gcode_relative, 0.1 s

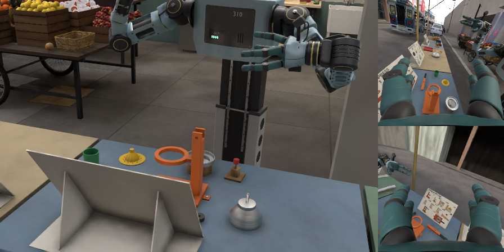R 425 -198 625, 79 60 -8, 60 -75 29, 112, tips 19 -66 131, 19 66 131, -19 66 131, -19 -66 131. L 546 244 494, 10 -99 -7, -97 -12 19, 112, tips 19 66 131, 19 -66 131, -19 -66 131, -19 66 131. Base. Camera 1520 564 719, -82 -42 -40, -47 88 3

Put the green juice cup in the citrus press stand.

T1 G91 G1 X22.1 Y7.7 Z-22.2 A3.0 B1.4 C2.6 S111.7
